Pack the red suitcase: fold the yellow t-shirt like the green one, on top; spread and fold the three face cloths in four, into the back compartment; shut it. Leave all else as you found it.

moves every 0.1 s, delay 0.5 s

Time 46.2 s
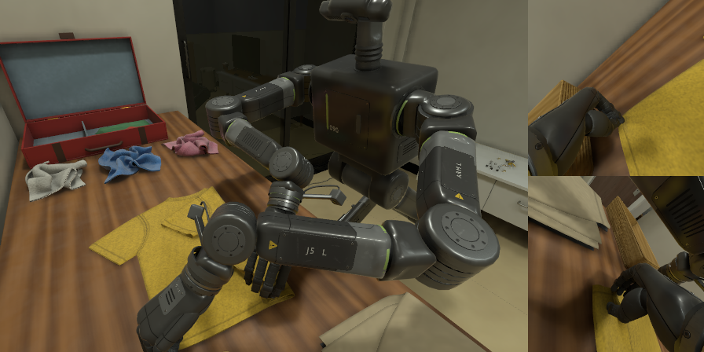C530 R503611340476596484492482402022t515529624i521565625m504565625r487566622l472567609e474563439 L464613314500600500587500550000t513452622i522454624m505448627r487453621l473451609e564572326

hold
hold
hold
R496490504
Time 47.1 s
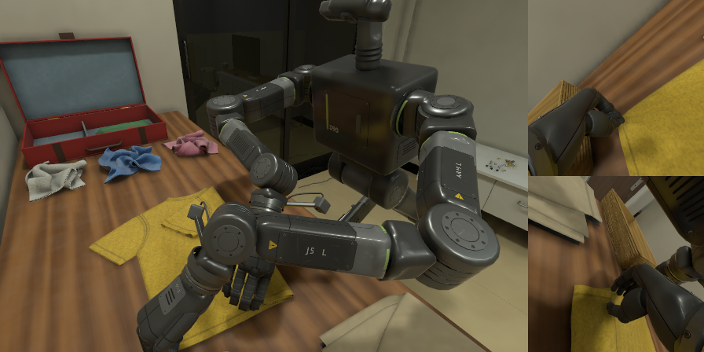C530 R494611334476596484492482402022t515529624i521565625m504565625r487566622l472567609e475563438 L464613314500600500587500550000t513452622i522454624m505448627r487453621l473451609e564572326

R471488537497513492500e479504535
R472490537498513492500
R471493537498513492500
R470493537498513493500
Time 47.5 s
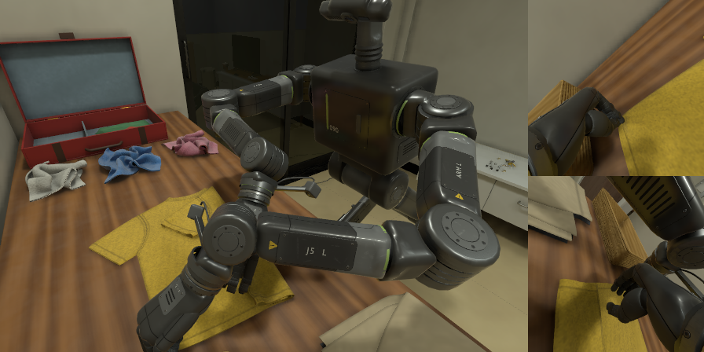C530 R489603339477596484488481403022t515529624i521565625m504565625r487566622l472567609e470558444 L464613314500600500587500550000t513452622i522454624m505448627r487453621l473451609e564572326

R468496534499514493500
R466498531500514494500
R462499524502513495500
R458500519503513497500
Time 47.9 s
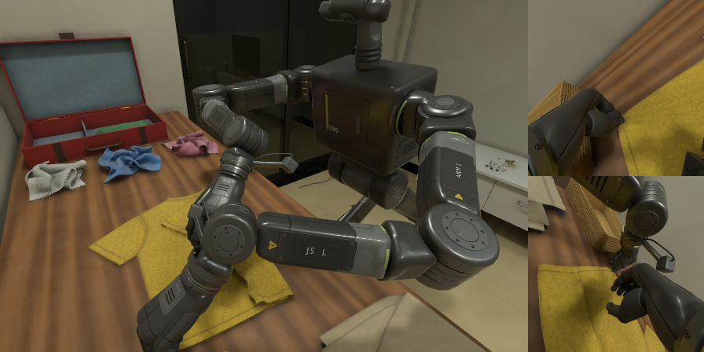C530 R478598353484597484469479407022t515529624i521565625m504565625r487566622l472567609e462559457 L464613314500600499587500550000t513452622i522454624m505448627r487453621l473451609e564572326

R456500513503512498500
R455501509503511498500
R454500506503511498500
R454500504502511498500
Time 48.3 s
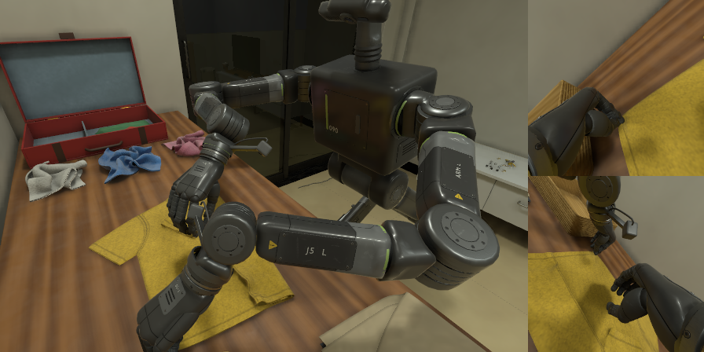C530 R465597366490598484451481415022t515529624i521565625m504565625r487566622l472567609e457559470 L464613314500600500587500550000t513452622i522454624m505448627r487453621l473451609e564572325

R454501502502511498500
R455502501503511498500
R454503499503511498500
R454505498503511498500
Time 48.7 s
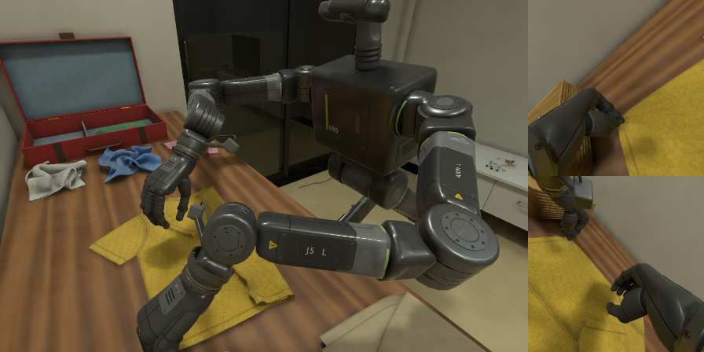C530 R451597372492599489438486423022t515529624i521565625m504565625r487566622l472567609e456558475 L464613314500600500587500550000t513452622i522454624m505448627r487453621l473451609e564572325

R456511496503509497500
R461517495503507497500
R471519496502505498500
R480516497501503499500
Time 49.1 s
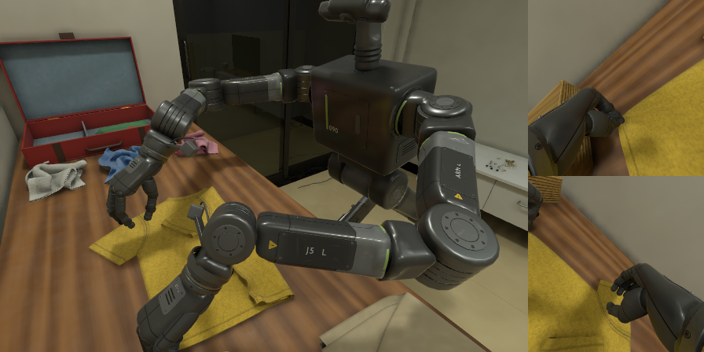C530 R430598373495600494425492434022t515529624i521565625m504565625r487566622l472567609e457557472 L464613314500600499587500550000t513452622i522454624m505448627r487453621l473451609e564572325

R491508499
R497502500
hold
hold
